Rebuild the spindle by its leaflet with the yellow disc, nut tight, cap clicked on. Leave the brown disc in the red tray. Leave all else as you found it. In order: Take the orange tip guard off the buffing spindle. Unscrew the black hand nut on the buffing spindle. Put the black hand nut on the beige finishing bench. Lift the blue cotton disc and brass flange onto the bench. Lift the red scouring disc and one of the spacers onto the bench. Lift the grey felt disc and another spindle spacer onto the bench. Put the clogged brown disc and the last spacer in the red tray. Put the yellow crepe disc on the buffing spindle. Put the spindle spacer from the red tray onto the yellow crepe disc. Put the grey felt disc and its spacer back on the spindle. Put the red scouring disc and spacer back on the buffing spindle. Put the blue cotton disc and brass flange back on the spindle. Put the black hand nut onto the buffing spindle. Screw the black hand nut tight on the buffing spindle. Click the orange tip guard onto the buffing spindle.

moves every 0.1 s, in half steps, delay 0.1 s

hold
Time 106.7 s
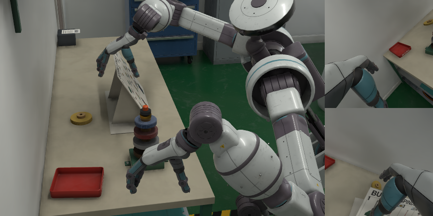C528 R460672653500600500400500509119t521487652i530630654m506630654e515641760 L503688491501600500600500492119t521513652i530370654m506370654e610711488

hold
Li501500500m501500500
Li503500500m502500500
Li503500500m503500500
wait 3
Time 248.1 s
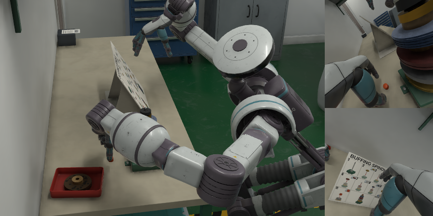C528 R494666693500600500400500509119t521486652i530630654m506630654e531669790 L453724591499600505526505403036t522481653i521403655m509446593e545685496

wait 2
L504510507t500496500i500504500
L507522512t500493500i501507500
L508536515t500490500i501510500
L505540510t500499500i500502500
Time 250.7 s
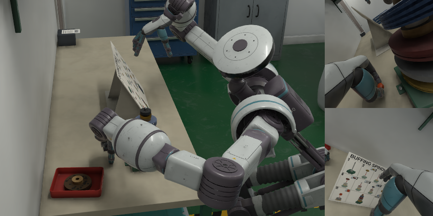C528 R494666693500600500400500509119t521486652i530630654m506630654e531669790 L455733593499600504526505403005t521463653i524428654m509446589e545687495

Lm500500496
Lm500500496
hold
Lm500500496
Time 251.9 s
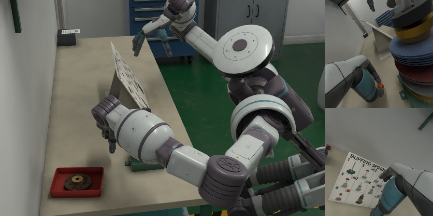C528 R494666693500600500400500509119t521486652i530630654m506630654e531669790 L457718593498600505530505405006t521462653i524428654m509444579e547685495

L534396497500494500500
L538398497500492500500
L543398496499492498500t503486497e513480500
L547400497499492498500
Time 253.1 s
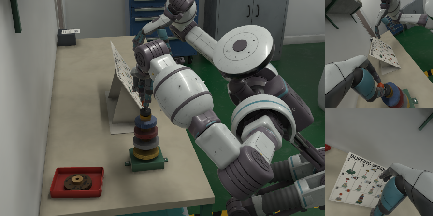C528 R494666693500600500400500509119t521486652i530630654m506630654e531669790 L488672592497600505542506409005t522462653i524427655m509444579e561676491

hold
hold
hold
hold
hold
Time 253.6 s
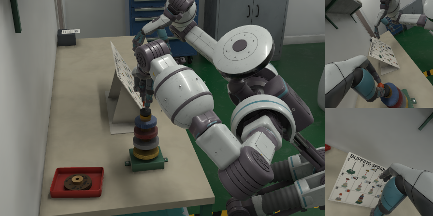C528 R494666693500600500400500509119t521486652i530630654m506630654e531669790 L488672592498600505542506409005t522462653i524427655m509444579e561676491

hold
hold
L500502500
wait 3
L500506500
L500512500t502485496i502514496
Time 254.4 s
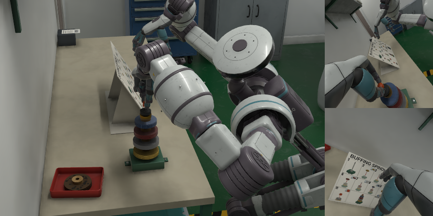C528 R494666693500600500400500509119t521486652i530630654m506630654e531669790 L488672592498600505542506409005t522462653i524427655m509444579e561676491

L500518500
L500518500
L500518500
L500518500
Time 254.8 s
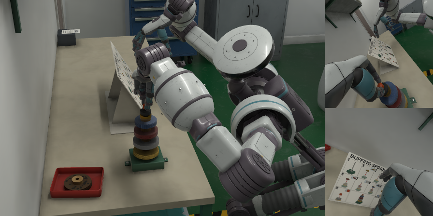C528 R494666693500600500400500509119t521486652i530630654m506630654e531669790 L488675591498600505542506409005t522462653i524427655m509445579e562678491

L500516500
L500520500
L500518500498500499500
hold
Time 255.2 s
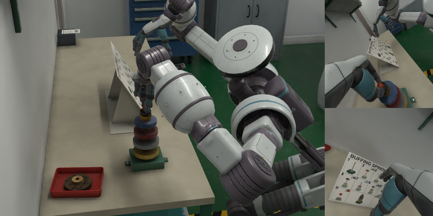C528 R494666693499600500400499509119t521486652i530630654m506630654e531669790 L488677591498600505542506409005t521461653i524427655m509445579e562679490

hold
L498506499
L498500499
L500494500
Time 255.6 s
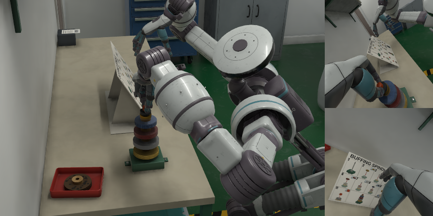C528 R494666693500600500400500509119t521486652i530630654m506630654e531669790 L488677591498600505542505409005t521461653i524427655m509445579e562679490

L500490500
hold
hold
hold
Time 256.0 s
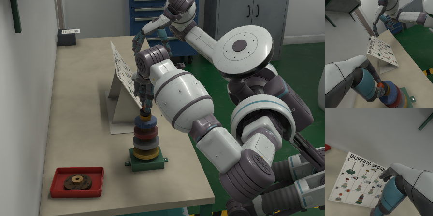C528 R494666693500600500400500509119t521486652i530630654m506630654e531669790 L488677591498600505542505409005t522462653i524427655m509445579e562678490

L500494500t501493498i501508498
L500496500t500501500i500501500
L500498500i500499500
hold
Lt500501500i500499500
L500496500t500499500i500501500
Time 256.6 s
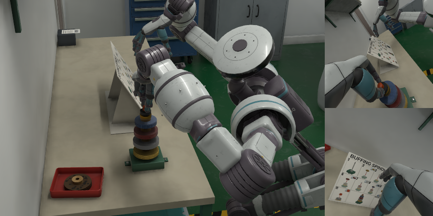C528 R494666693500600500400500509119t521486652i530630654m506630654e531669790 L488676591498600505542505409008t521464653i524425656m509445579e562678490

L500480500t500503500i499498500
L502460499t500506500i499492499m500500502e490486507
L516438488t500509500i499488499m500504505e494484507
L533430472t500510500i498487499m500501508
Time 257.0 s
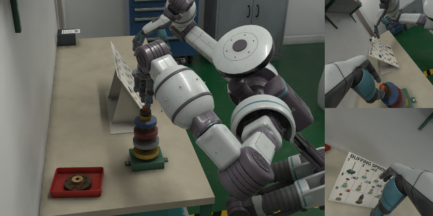C528 R494666693500600500400500509119t521486652i530630654m506630654e531669790 L489671591498600505542505409014t521468653i523421655m509445580e561676491

L553438455t500510500i499489500m500500505
L569456443t500511500i499490500m500499507
L575474435t500511500i499490500m500499506
L578484433t500511500i499489500
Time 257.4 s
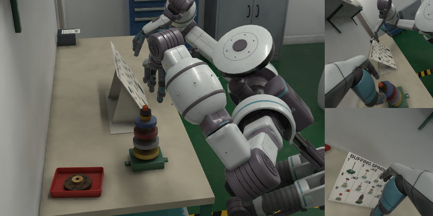C528 R494666693500600500400500509119t521486652i530630654m506630654e531669790 L500660582497600505542506409033t521480653i522406655m509446589e565676490

L577492435t500511500i500489500m500500503
L572498438t500509500i500491500
L558500450t500505500
L539502466t500501500
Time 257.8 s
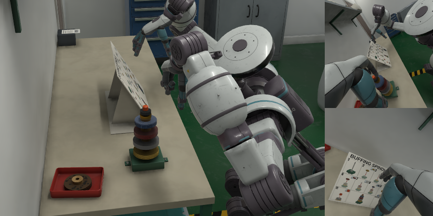C528 R494666693500600500400500509119t521486652i530630654m506630654e531669790 L515658569497600505542506409052t521493654i521393655m509446593e575686485

L520502483
hold
L500500500
hold
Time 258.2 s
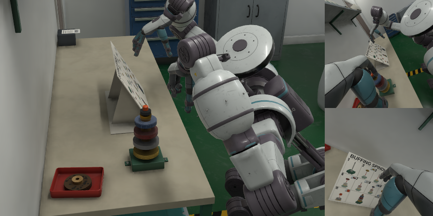C528 R494666694500600500400500509119t521486652i530630654m506630654e531669790 L519658566498600505542506409053t521493654i521392655m509446593e577689484

hold
hold
hold
hold
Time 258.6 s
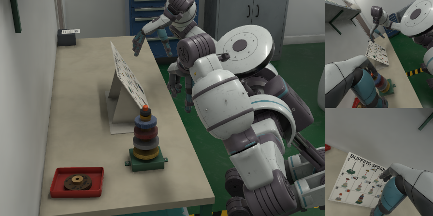C528 R494666693500600500400500509119t521486652i530630654m506630654e531669790 L519658566498600505542505409053t521493654i521392655m509446593e577689484

hold
hold
hold
hold
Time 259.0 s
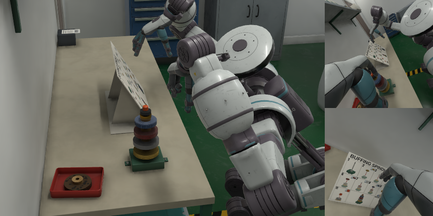C528 R494666693500600500400500509119t521486652i530630654m506630654e531669790 L519658566498600505542505409053t521493654i521392655m509446593e577689484

done
